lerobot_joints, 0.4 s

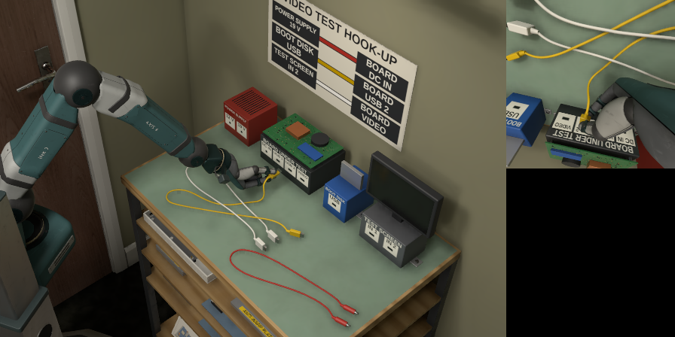R joints 49 31 115 -16 -165, 463 -494 70, 53 -85 -5, 15 15 -98, 0, tips 15 37 124, 17 56 125, 7 45 62. Torso joints 571. Base. Camera -802 -910 1382, 67 25 -70, 34 -94 0
{"j1.pos": 48.7, "j2.pos": 30.9, "j3.pos": 114.6, "j4.pos": -16.4, "j5.pos": -164.6, "grip.pos": 0, "thumb_x.pos": 15.2, "thumb_y.pos": 37.2, "thumb_z.pos": 123.9, "index_x.pos": 16.7, "index_y.pos": 56.0, "index_z.pos": 125.1, "middle_x.pos": 6.6, "middle_y.pos": 45.1, "middle_z.pos": 62.4, "t1.pos": 571.3, "forward.pos": 0.0, "left.pos": 0.0, "turn_left.pos": 0.0}

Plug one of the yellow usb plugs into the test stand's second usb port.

{"j1.pos": 47.8, "j2.pos": 36.8, "j3.pos": 110.1, "j4.pos": -17.4, "j5.pos": -167.9, "grip.pos": 0, "thumb_x.pos": 16.0, "thumb_y.pos": 48.8, "thumb_z.pos": 120.1, "index_x.pos": 18.4, "index_y.pos": 44.1, "index_z.pos": 120.5, "middle_x.pos": 6.6, "middle_y.pos": 45.0, "middle_z.pos": 62.3, "t1.pos": 571.3, "forward.pos": 0.0, "left.pos": 0.0, "turn_left.pos": 0.0}
